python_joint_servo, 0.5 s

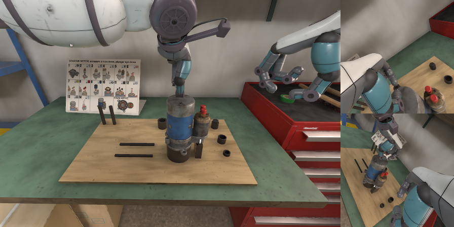R joints 2 109 61 127 106 -67 24, 569 -242 298, 0 0 -100, 85 53 0, 12, tips 24 36 134, 26 81 136, 9 54 93. L joints 152 32 -97 113 78 -81 81, 700 -21 242, 0 0 -100, -100 3 0, 4, tips 24 -40 133, 26 -76 136, 9 -54 92. Torso joints 323. Base. Camera 257 0 436, 86 2 -52, 2 -100 0
right.servo_j([0.036, 1.911, 1.070, 2.214, 1.844, -1.161, 0.417])
right.gripper.move(0.012)
right.move_thumb(0.024, 0.036, 0.134)
right.move_index(0.026, 0.081, 0.136)
right.move_middle(0.009, 0.054, 0.093)
left.servo_j([2.654, 0.558, -1.699, 1.972, 1.364, -1.406, 1.415])
left.gripper.move(0.004)
left.move_thumb(0.024, -0.040, 0.133)
left.move_index(0.026, -0.076, 0.136)
left.move_middle(0.009, -0.054, 0.092)
torso.move(0.323)
base.move(0.000, 0.000, 0.000)

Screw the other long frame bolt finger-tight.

right.servo_j([0.035, 1.911, 1.070, 2.214, 1.844, -1.160, 0.418])
right.move_thumb(0.024, 0.035, 0.133)
left.servo_j([2.652, 0.563, -1.697, 1.977, 1.361, -1.400, 1.401])
left.gripper.move(0.000)
left.move_thumb(0.024, -0.045, 0.133)
left.move_index(0.027, -0.071, 0.136)
